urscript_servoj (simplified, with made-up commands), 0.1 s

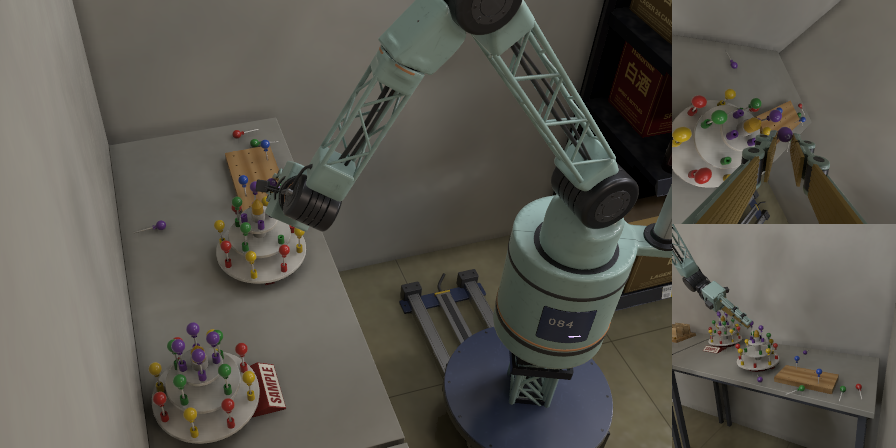R joints 63 31 118 -69 62 89, 69 -698 244, -75 -34 -56, -66 33 68, 23. Torso joints 50. Base. Camera 1372 -430 1397, -72 -7 -69, -11 99 0
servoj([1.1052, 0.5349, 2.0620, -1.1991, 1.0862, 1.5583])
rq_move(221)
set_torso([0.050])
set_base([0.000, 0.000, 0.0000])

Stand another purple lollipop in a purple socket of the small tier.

servoj([1.1039, 0.5412, 2.0619, -1.1997, 1.0850, 1.5642])
rq_move(255)
set_base([0.000, 0.000, -0.0001])
